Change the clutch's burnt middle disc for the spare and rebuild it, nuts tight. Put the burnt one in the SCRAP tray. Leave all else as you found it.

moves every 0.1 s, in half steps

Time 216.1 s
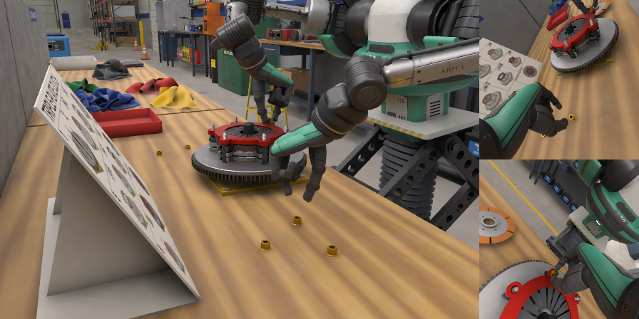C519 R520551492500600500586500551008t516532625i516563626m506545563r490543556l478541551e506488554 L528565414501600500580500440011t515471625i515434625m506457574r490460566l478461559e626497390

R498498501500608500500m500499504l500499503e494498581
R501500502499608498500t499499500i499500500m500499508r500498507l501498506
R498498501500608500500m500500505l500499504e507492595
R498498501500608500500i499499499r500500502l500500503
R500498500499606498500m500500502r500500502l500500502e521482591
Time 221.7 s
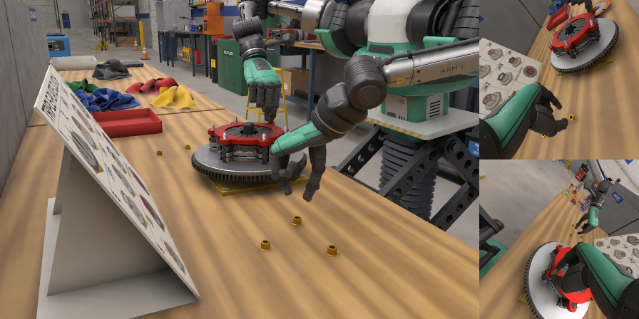C519 R519551492500600500539500408002t517536624i516558626m507545562r490542556l478542551e512486595 L528565414500600500580500440011t515471625i515434625m506457574r490460566l478461559e626497390

R502498499500406500500
R502498499500400500500e471524427
R502498499500396500500
R502498499500392500500e479510404
R503498501500390500500t499514495r500501499
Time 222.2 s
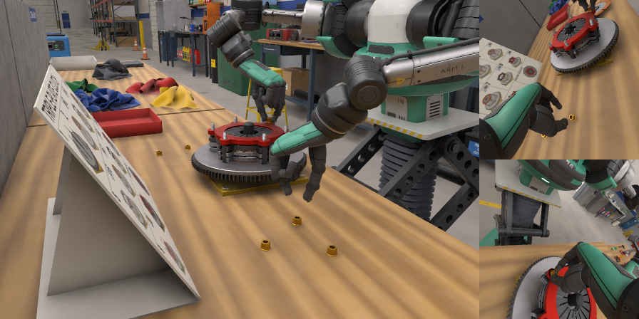C519 R520551492500600499597500475001t517536624i516559626m507545562r490542556l478542551e506493576 L528565414501600500580500440011t515471625i515434625m506457574r490460566l478461559e626497390

R504498500501390502500e492502399
R504498500501390502500e501484406
R504498503502390504500
R504498503502390504500e510482423
R504498503502388504500e515468432
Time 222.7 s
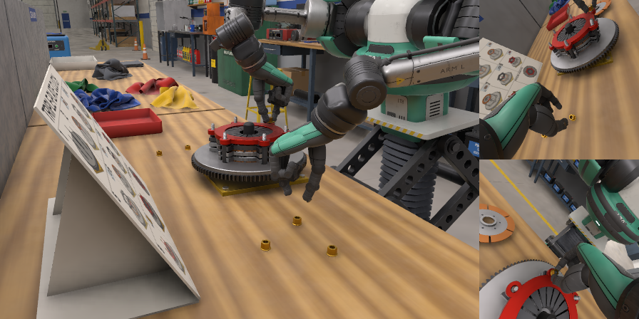C519 R520551492501600498574500568002t516536624i516558625m507545562r490543556l478542551e506491554 L527565414501600500580500440011t515471625i515434625m506457574r490460566l478461559e626497390

R502498504502394504500e518454446
R502498504502430504500
R501498502502470504500
hold
hold
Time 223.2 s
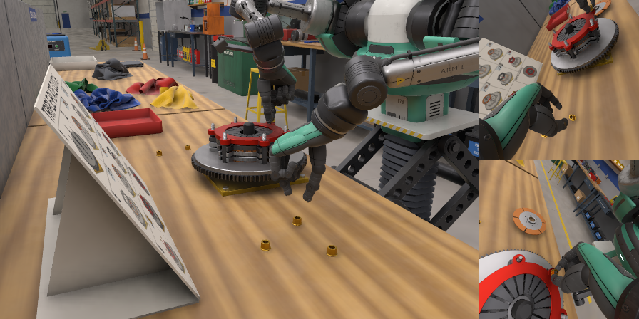C519 R520551492501600499530501595002t516536624i516558625m507545562r490543556l478542551e508485547 L528565414501600500580500440011t515471625i515434625m506457574r490460566l478461559e626497390

Rt498512496i502488496
R501498502501504502500t500504499i501495499e501494502
R499498503501514502500t500499500i500501500e501494502
R498498501502528499500t500499500i500501500
R498500501500560500500t500499500i499502500
